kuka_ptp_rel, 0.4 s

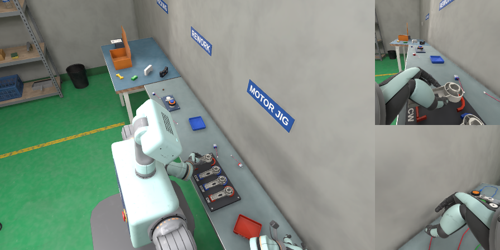R joints 8 56 -9 130 33 -83 145, 490 -333 161, 68 40 -62, 50 -86 0, 23, tips 13 15 104, 13 64 105, 6 36 62. L joints 4 23 -46 132 77 140 -96, 364 211 69, 78 0 -62, -1 -100 0, 13, tips 13 -21 104, 14 -57 105, 6 -38 53. Torso joints 252. Base. Camera -9 -459 1080, 28 66 -70, 92 -39 0

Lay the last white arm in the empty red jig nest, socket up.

R: PTP_REL {A1 -0.16, A2 0.07, A3 0.12, A4 0.11, A5 -0.01, A6 0.08, A7 0.02}
R: GRIP(22.6)
L: PTP_REL {A1 -0.16, A2 -0.34, A3 -0.01, A4 -0.28, A5 -0.24, A6 -0.04, A7 0.21}
L: GRIP(0.0)
L: SET_thumb({thumb_x 0.0, thumb_y 3.0, thumb_z 1.0})
L: SET_index({index_x 0.0, index_y -4.0, index_z 1.0})
